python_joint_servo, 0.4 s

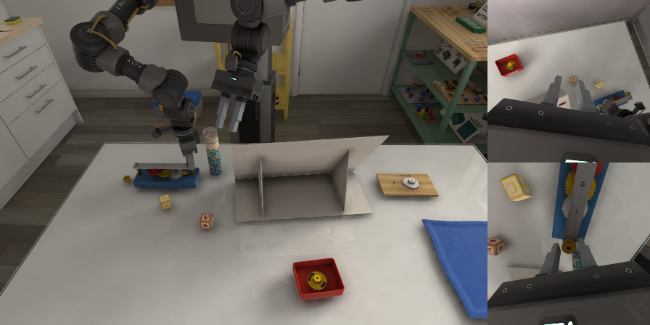R joints 77 7 -115 98 -66 -16 52, 419 -69 88, 0 0 -100, -80 -60 0, 34. L joints 104 25 -106 125 -70 -31 -8, 540 124 344, 56 -16 -81, -28 -96 0, 29. Torso joints 825. Base. Camera 1126 356 758, -72 -24 -65, -27 96 -5
right.servo_j([1.340, 0.128, -1.999, 1.703, -1.146, -0.286, 0.916])
right.gripper.move(0.034)
left.servo_j([1.813, 0.436, -1.844, 2.181, -1.220, -0.536, -0.143])
left.gripper.move(0.029)
torso.move(0.825)
base.move(0.000, 0.000, 0.000)

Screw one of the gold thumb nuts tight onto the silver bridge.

right.servo_j([1.406, 0.093, -2.115, 1.720, -1.038, -0.242, 0.138])
left.servo_j([1.811, 0.436, -1.845, 2.181, -1.219, -0.538, -0.144])
torso.move(0.826)
